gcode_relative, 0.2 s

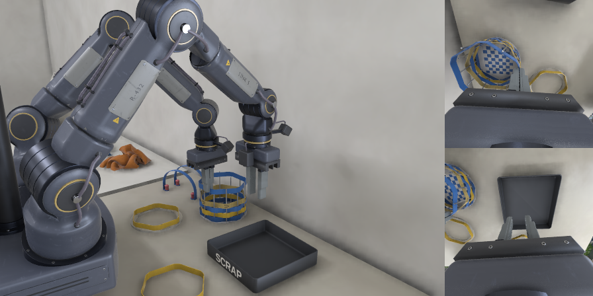R 506 -181 171, 0 0 -100, 12 -99 0, 27. L 484 32 109, 1 0 -100, -99 -12 0, 0. Base. Camera -23 -924 576, 48 82 -31, 86 -51 -1

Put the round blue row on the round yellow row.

T1 G91 G1 X1.5 Y4.4 Z-0.8
T2 G91 G1 X-7.6 Y3.0 Z25.4
